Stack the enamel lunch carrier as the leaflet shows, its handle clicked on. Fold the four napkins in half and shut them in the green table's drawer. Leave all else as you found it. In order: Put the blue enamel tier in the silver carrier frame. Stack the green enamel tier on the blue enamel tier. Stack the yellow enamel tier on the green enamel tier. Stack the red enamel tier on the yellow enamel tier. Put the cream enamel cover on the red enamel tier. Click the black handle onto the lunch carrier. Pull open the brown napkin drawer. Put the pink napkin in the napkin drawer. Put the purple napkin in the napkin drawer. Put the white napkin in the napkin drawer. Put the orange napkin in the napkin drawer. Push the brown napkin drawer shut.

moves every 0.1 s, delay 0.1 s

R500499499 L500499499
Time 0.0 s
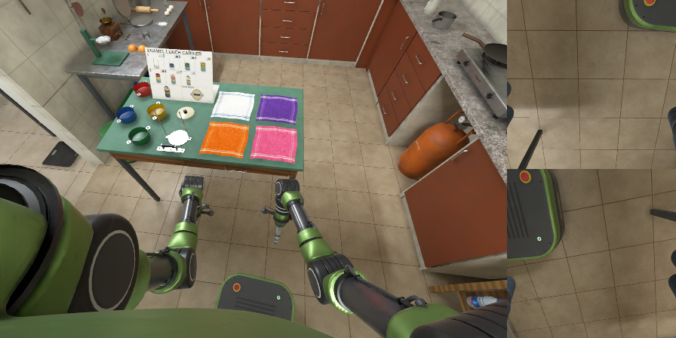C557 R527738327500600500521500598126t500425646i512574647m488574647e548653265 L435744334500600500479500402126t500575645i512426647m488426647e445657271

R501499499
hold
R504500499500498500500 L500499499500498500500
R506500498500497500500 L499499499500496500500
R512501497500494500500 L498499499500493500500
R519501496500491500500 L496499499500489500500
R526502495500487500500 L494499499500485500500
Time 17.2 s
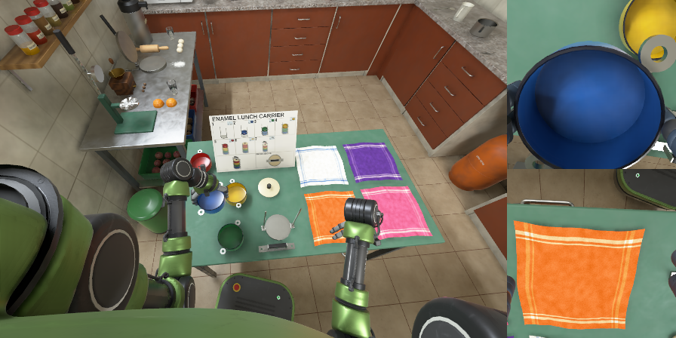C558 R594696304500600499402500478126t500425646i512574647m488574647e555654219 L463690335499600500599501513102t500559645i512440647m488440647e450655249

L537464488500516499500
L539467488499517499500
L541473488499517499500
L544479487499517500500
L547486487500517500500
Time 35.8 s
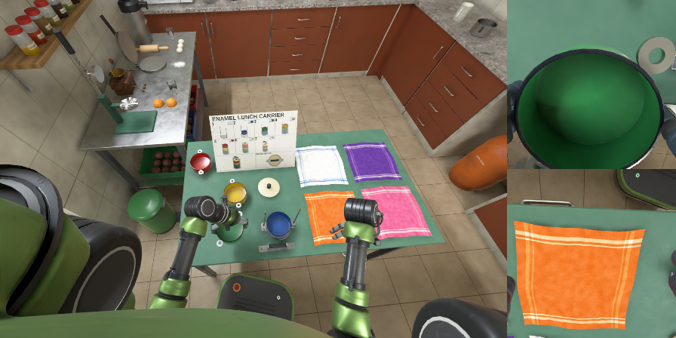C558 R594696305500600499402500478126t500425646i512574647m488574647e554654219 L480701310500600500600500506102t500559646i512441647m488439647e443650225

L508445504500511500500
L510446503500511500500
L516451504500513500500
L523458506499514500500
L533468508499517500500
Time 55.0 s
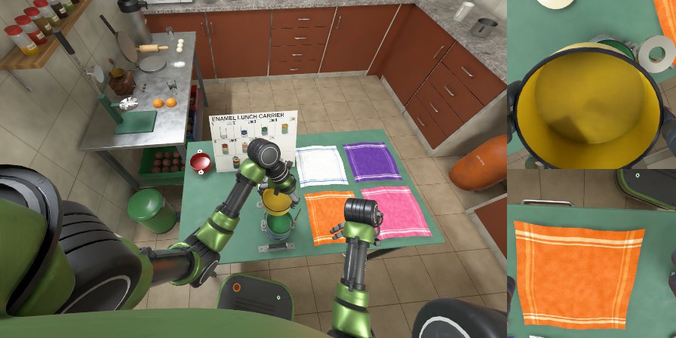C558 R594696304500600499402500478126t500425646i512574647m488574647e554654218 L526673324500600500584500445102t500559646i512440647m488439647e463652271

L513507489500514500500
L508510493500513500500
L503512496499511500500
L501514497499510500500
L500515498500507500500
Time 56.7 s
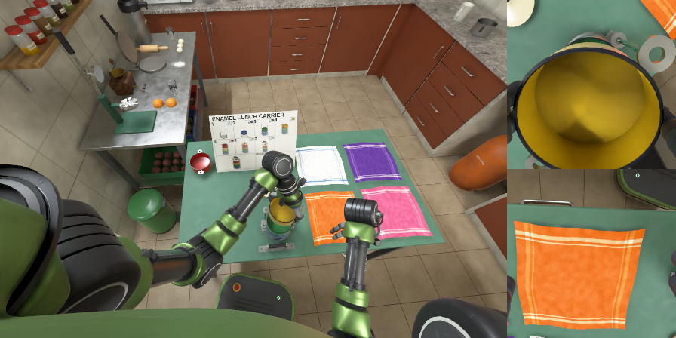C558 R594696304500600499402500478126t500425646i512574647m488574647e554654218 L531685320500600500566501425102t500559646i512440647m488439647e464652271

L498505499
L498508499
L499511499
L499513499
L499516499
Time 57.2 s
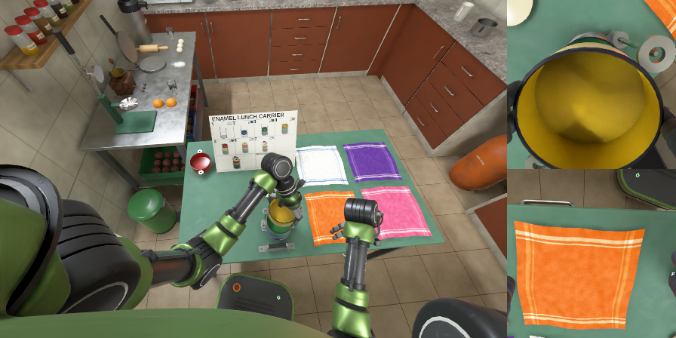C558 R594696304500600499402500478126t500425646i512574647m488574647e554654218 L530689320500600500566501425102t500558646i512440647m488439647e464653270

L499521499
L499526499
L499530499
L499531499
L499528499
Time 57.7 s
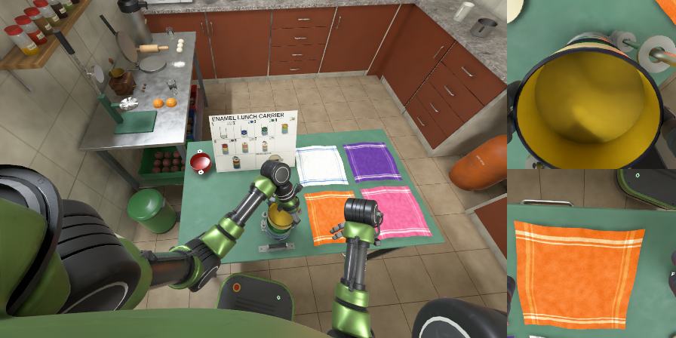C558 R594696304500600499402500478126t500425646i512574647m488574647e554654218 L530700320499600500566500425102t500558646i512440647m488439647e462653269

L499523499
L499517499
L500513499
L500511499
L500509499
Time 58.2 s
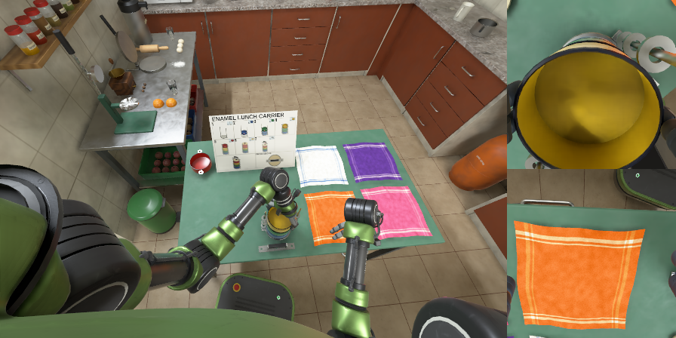C558 R594696304500600499402500478126t500425646i512574647m488574647e554654218 L530708320500600500566501425102t500558646i512440647m488439647e462653268

L499507499
hold
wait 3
L500500499
Lt500481501i500517502m500518502
Lt500494501i500506501m500506501
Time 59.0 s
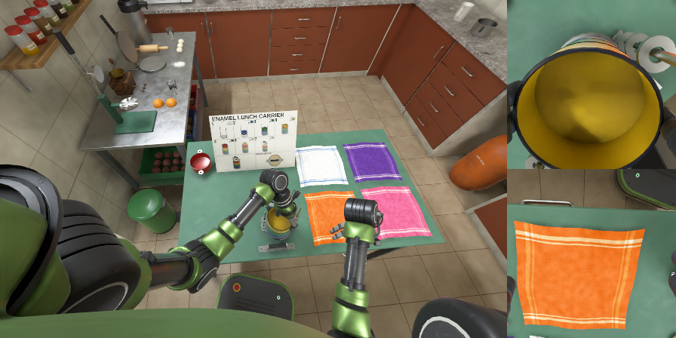C558 R594696304500600499402500478126t500425646i512574647m488574647e554654218 L530710320500600501566501425103t500559645i512440647m488439647e462653268

L499500499t500501500i500499500m500499500
Lt500502500i500498500m500498500
Lt500503500i500497500m500497500
Lt500504500i500496500m500496500
Lt500511500i500492500m500492500
Lt500509500i500494500m500495500
Lt500505500
Lt500501500
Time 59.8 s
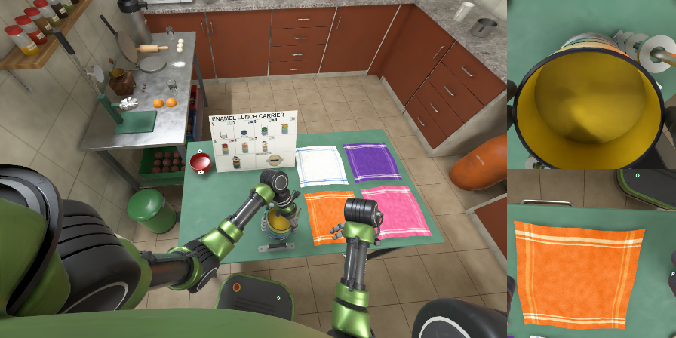C558 R594696304500600499402500478126t500425646i512574647m488574647e554654218 L530710320500600500566501425124t500571645i512430647m488430646e462653268

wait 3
L499498500
L499494500
L499489500t500502500i500498500m500498500
L500480499
L500473499t500503500i500497500m500497500
L500464499i500498500
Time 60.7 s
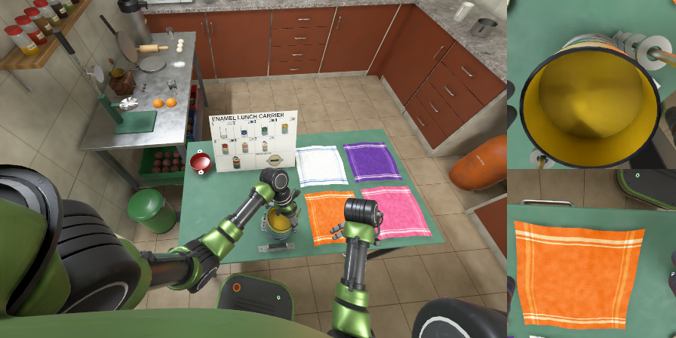C558 R594696304500600499402500478126t500425646i512574647m488574647e554654218 L530706320500600500566501425126t500573645i512428647m488428646e462653268

L499459499500499500500
L498456500500497500500
L496455501499495500500
L493458503499492500500
L488462505500490500500
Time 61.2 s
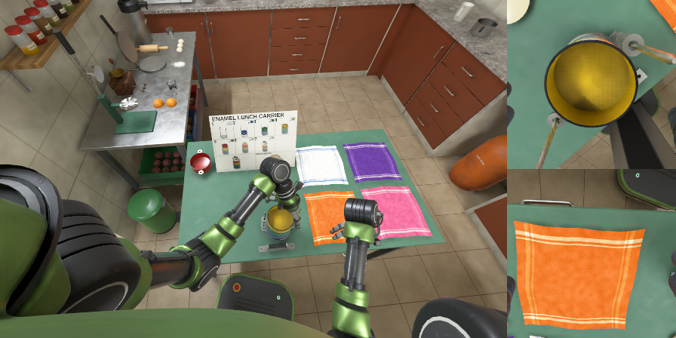C558 R594696304500600499402500478126t500425646i512574647m488574647e554654218 L530689321500600500569500428126t500575645i512426647m488426646e463653270

L480471509500486500500
L473479513500484500500
L465487516500481500500
L460492519500479500500
L457495521500478500500
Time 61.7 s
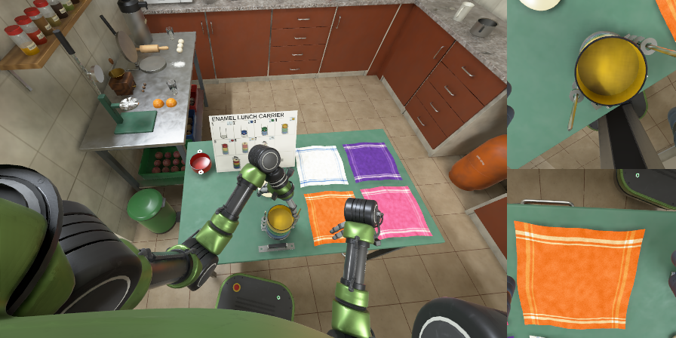C558 R594696304500600499402500478126t500425646i512574647m488574647e554654218 L520679326500600500583500444126t500575645i512426647m488426646e459653269

L456497522500477500500
L456498522500478501500
L455500523500478501500
L454502525501478501500
L453505528501478500500
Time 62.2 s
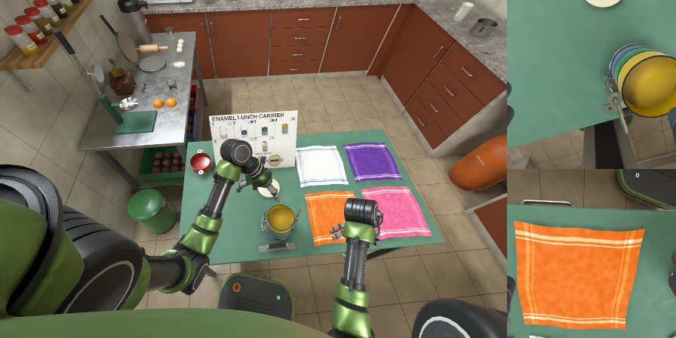C558 R594696304500600499402500478126t500425646i512574647m488574647e554654218 L502678336500600499596500473126t500575645i512426647m488426646e454654266

L453508530501479500500
L452511532500480500500
L452513533500480501500
L452514534500480501500
L452514535501480501500
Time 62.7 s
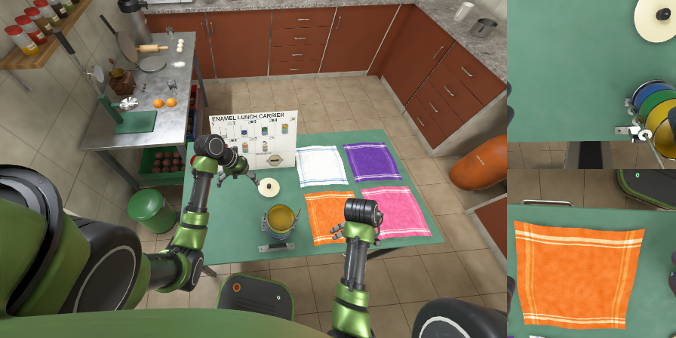C558 R594696304500600499402500478126t500425646i512574647m488574647e554654218 L483682349501600499600499503126t500575645i512426647m488426646e452654268

L451514535501480501500
L451514534501480501500
L451514534501480501500
L452514534501481500500
L452514535501481500500
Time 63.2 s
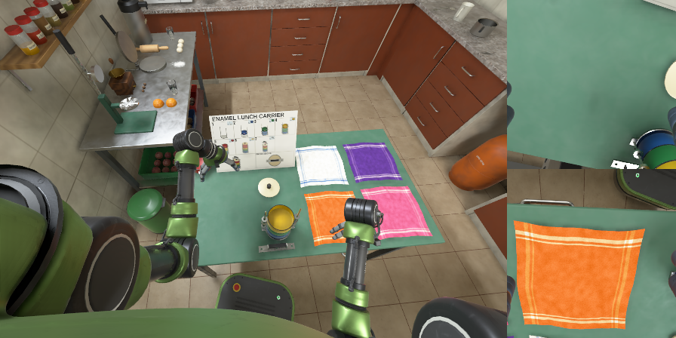C558 R594696304500600499402500478126t500425646i512574647m488574647e554654218 L463688364500600500595500532126t500575645i512426647m488426646e449652275

L453514535500481500500
L453514535500480501500
L456515537500480501500
L460516538501480501500
L466518542501481501500
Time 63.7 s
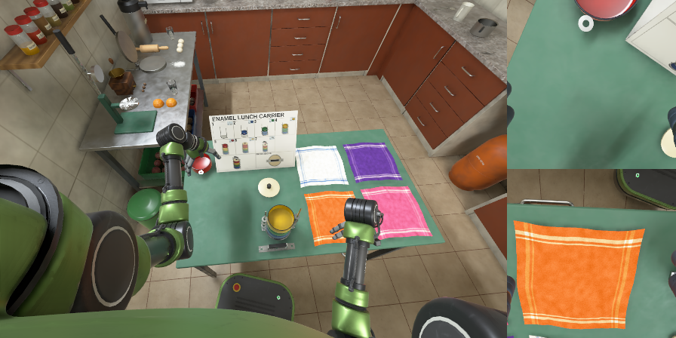C558 R594696304500600499402500478126t500425646i512574647m488574647e554654218 L444695379500600499582500557126t500575645i512426647m488426646e444649287

L472520544501482501500
L479522545501483501500
L485522543501484500500
L490522537501487500500
L494519529501490500500
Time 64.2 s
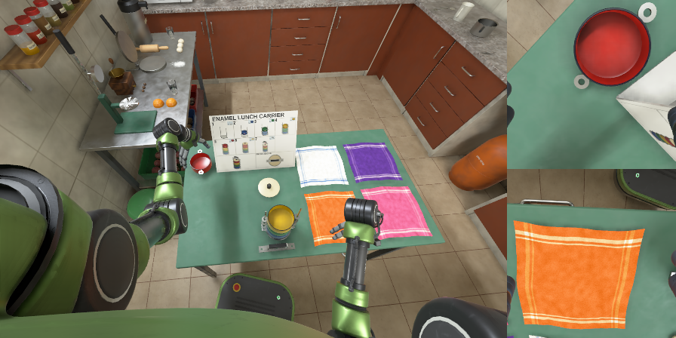C558 R594696304500600499402500478126t500425646i512574647m488574647e555654218 L433704398500600499565500576126t500575645i512426647m488426646e440641302

L498515519501493501500
L500510512
L501506506501498501500
hold
hold
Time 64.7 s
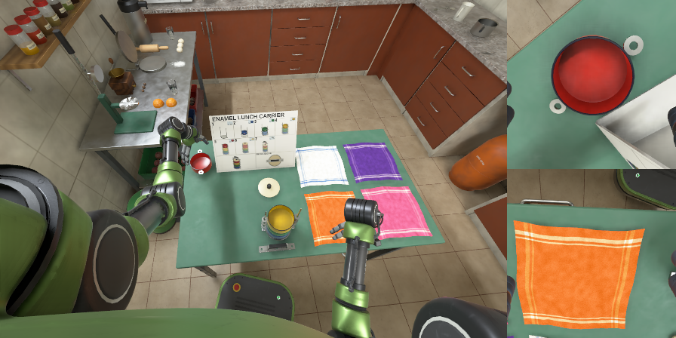C558 R592698306500600499403500478126t500425646i512574647m488574647e553657220 L429712406500600500558501581126t500575645i512426647m488426646e437639309

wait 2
L500499499
R500502499 L500502499
R500509499e500509501 L500508499e499507502
R500518499e500518501 L500517499e500516502
R500526499e500526501 L500525499e500524502
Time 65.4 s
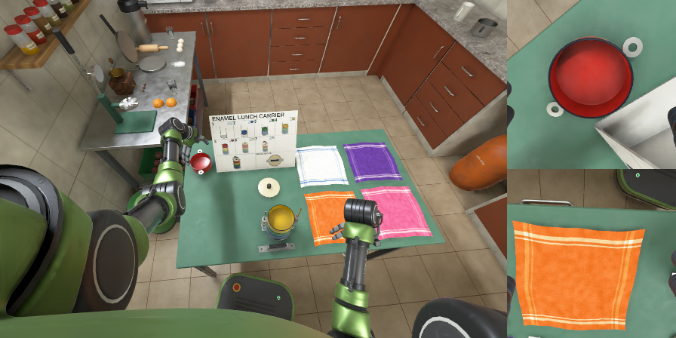C558 R594698304500600499402500478126t500425646i512574647m488574647e555656218 L432712405500600500559500581126t500575645i512426647m488426646e439639308

R501528499e500528501 L501528499e500526502
R501526499e500527501 L501526499e500526501
R501520499e500524502 L501519499e500523500
hold
R500503499
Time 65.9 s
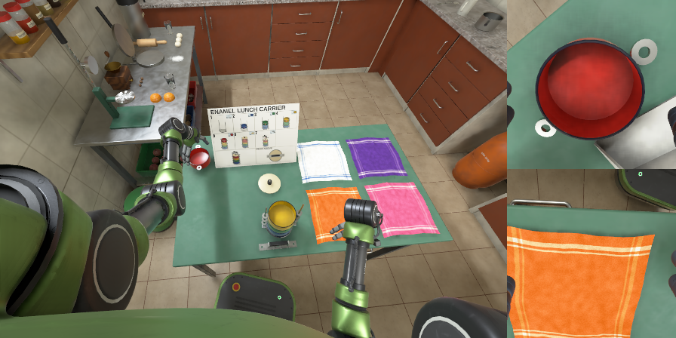C558 R593698304500600499403500477126t500425646i512574647m488574647e554656218 L430712404500600500558500582126t500575645i512426647m488426646e437639307

hold
hold
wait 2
L500500499
L500502499
L499507499
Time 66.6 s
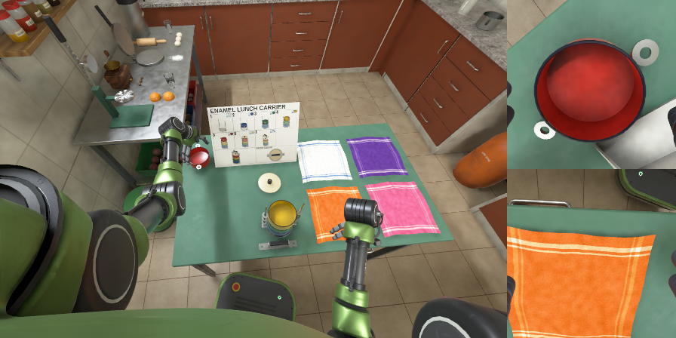C558 R596697308500600499402500478126t500425646i512574647m488574647e556655222 L434711409500600500558500581126t500575645i512426647m488426646e440638311

L499511499t500499500m500501500
L499515500i500501500
L500517500t500498500i500503500m500502500
L500517499t500493503i500505502m500505502
L501515499t500499500i500501500m500501500
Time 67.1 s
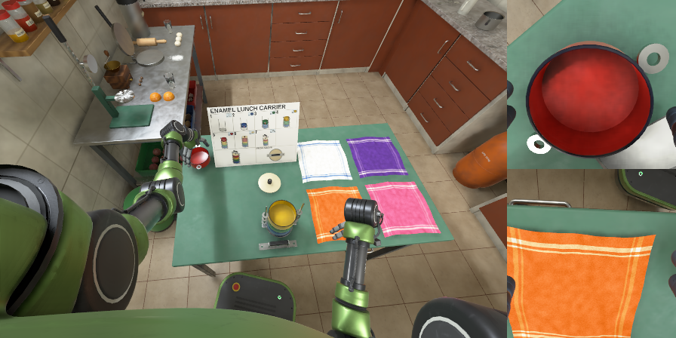C558 R596697308500600499402500478126t500425646i512574647m488574647e556655222 L433717409500600500558500581126t500572646i512429647m488429647e440636314

L501511499
L500507499
L500503499
hold
hold
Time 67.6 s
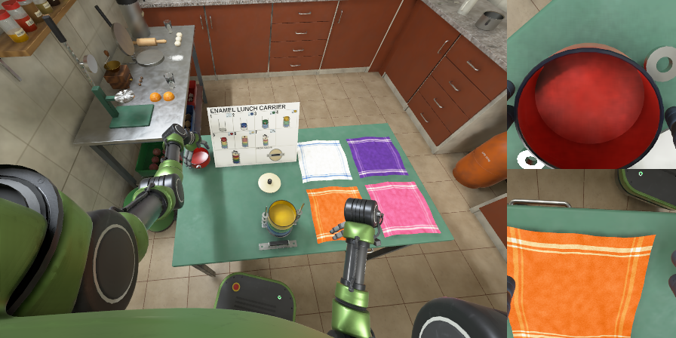C558 R596697308500600499402500478126t500425646i512574647m488574647e556655222 L433721409500600500558500581126t500572645i512429647m488429647e439635315

hold
Lt500491500i500508500m500509500
Lt500488500i500511500m500512500
Lt500488500i500511500m500512500
Lt500495500i500502500m500499500
Lt500496502i500501501m500503502
Lt500486503i500508502m500512503
